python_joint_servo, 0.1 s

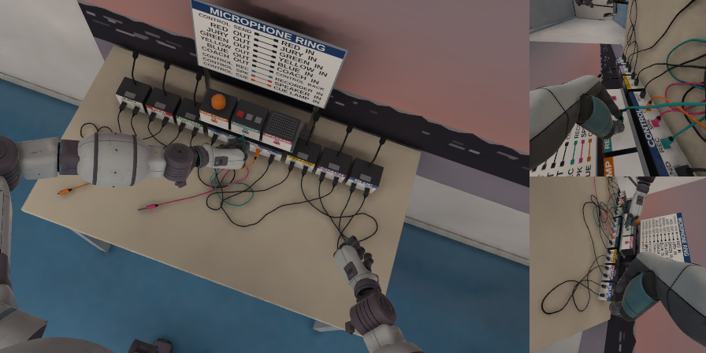R joints 123 94 -135 127 31 -23 -8, 561 -441 215, 62 -35 -70, 49 87 0, 11, tips 21 35 153, 23 80 155, 9 54 92. L joints 83 40 -99 100 0 -21 16, 774 3 149, 82 -3 -57, -3 99 -10, 0, tips 20 -44 154, 24 -72 156, 9 -56 78. Torso joints 547. Base. Camera 218 -181 1477, 34 5 -94, 34 -94 7
right.servo_j([2.151, 1.642, -2.364, 2.219, 0.537, -0.408, -0.136])
right.gripper.move(0.011)
right.move_thumb(0.021, 0.035, 0.153)
right.move_index(0.023, 0.080, 0.155)
right.move_middle(0.009, 0.054, 0.092)
left.servo_j([1.441, 0.692, -1.721, 1.747, 0.004, -0.373, 0.274])
left.gripper.move(0.000)
left.move_thumb(0.020, -0.044, 0.154)
left.move_index(0.024, -0.072, 0.156)
left.move_middle(0.009, -0.056, 0.078)
torso.move(0.547)
base.move(0.000, 0.000, 0.000)

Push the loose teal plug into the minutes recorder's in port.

right.move_thumb(0.021, 0.036, 0.153)
left.servo_j([1.443, 0.689, -1.722, 1.741, 0.006, -0.370, 0.274])
left.move_thumb(0.023, -0.058, 0.149)
left.move_index(0.027, -0.058, 0.152)
left.move_middle(0.009, -0.056, 0.079)
